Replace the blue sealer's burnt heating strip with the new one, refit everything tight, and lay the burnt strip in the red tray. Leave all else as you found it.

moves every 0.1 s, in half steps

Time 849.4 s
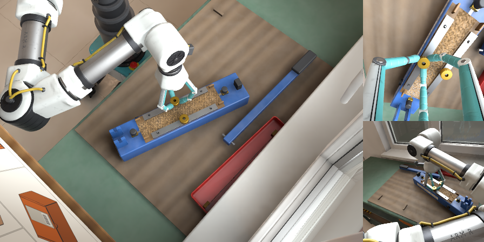C569 R481760366500600500533500406020t500484698i514508699m484509699e395708342

R500496500500656500500
R498496500500654500500i474493490e492494500
R498496502498640500500t500511496i483496494m515491494
R498496502498596500500t500503499i496499499m504498499
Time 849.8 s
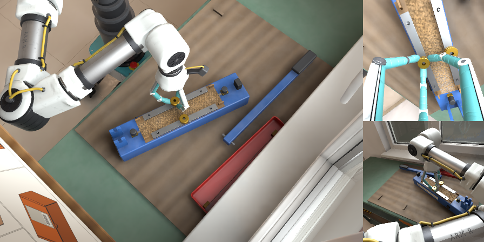C569 R481760366500600500449500414021t500484698i514508699m484509699e395707342

Rt500499500i501500500m499500500
Rt500499500i501501500m499500500
R500496502500504500500t500498500i501502500m498501500
R500498502t500498500i501502500m498501500
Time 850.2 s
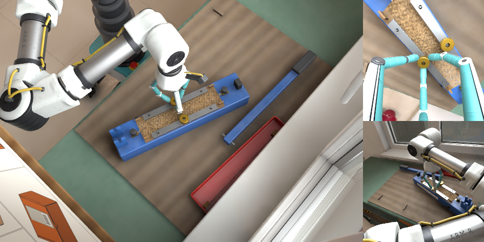C569 R481760366500600500432500427025t500481699i516509699m482510699e395707342

Rt500497500i502502500m497502500
R499498504m499501500
R499498504500498500500t500498500i503502500m499501500
R499496504500464500500t500498500
R499496504500416500500i502501500m499501500
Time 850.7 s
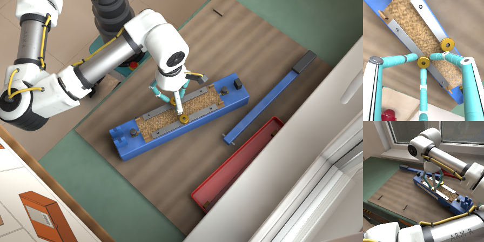C569 R481760366500600500434500425032t500478699i520512699m480511699e395707342

R499496504500374500500
R499498504500354500500i501500500e496502499
R499498504500348500500t500499501
R500498502500346500500
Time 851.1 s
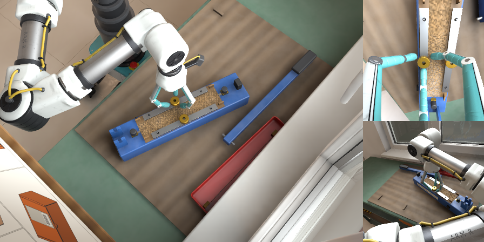C569 R481760366500600500505500400035t500477699i521512699m479512699e395708342

R502496502500346500500
R500496502500346500500
R499498504500346500500e496500501
R499498504500346500500
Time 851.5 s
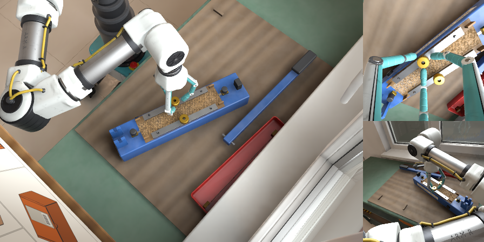C569 R481759366500600500580500441035t500476700i521512699m479512699e395708342

R499498504500346500500
R500498502500346500500
R500498502500346500500
R500496502500346500500
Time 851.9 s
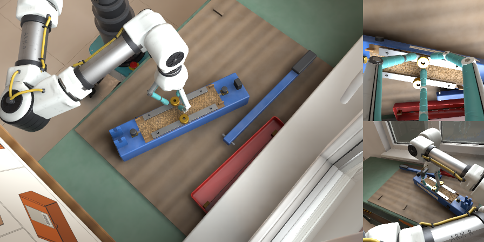C569 R481760366500600500597500525035t500476700i521512699m479512699e395709342

R499496504498346500500e498500500
R501496504498344500500
R501498504498344500500
R500498502500346500500
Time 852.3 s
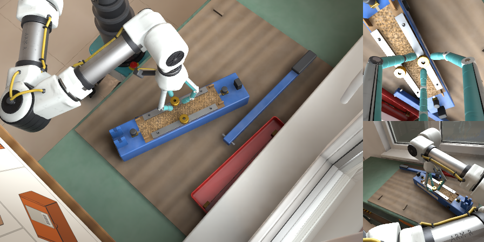C569 R481759366500600500542500591035t500476700i521512699m479512699e395709342

R500498502500346500500e496502501
R500496502500346500500
R499496504498346500500
R499498504498346500500
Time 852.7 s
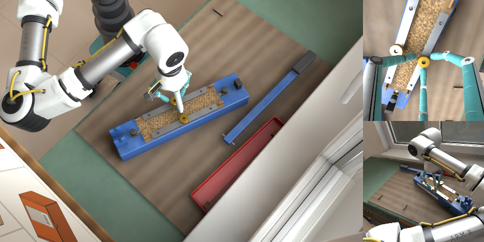C569 R481759366500600500456500590035t500476700i521512699m479512699e395710342

R499498504498346500500
R500498502500344500500t500502500i499500500e498500502
R499498504500344502500t500506500i496498500m503498500
R500498502500346500500
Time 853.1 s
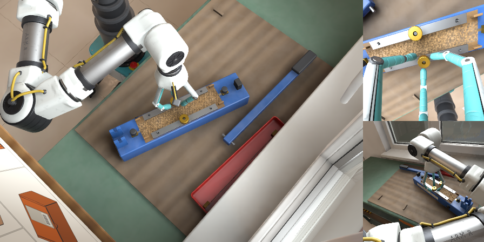C569 R481759366500600500402500522033t500478700i520512699m480512699e396710342

R499498504500382500500t500506500i496497500m503498500
R500498502500430500500t500506500i496497500m503498500
Rt500501500i496497500m503498501
Ri500499500m503498500
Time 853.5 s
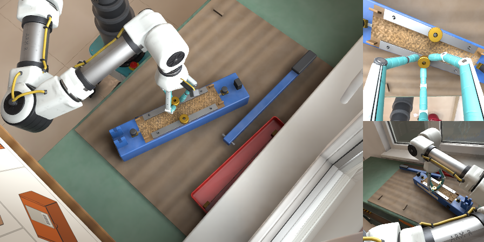C569 R481759366500600500405500470024t500483700i516510700m483509699e396711342

Rt500505498i496497498m503499499
Rt500518494i482489493m517491493
Rt500526490i472483487m526486488
Rt500523491i473484488
R500496502500514500500t500523492i472483488m526486489
R498496502500554500500t500525491i469480485m529484487
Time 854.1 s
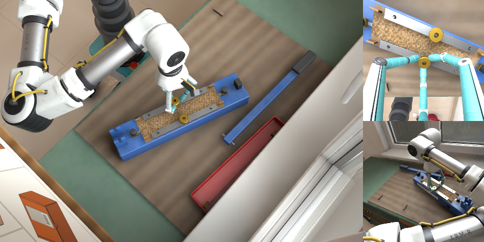C569 R481760366500600500404500471020t500485699i515509699m485508698e396711342

R498496502500598500500t500528489i465478482m533482484
R498496502498628500500t500530487i463477480m535481482e492494498
R498496502498640500500m534481483
R497496504500644500500t500530488
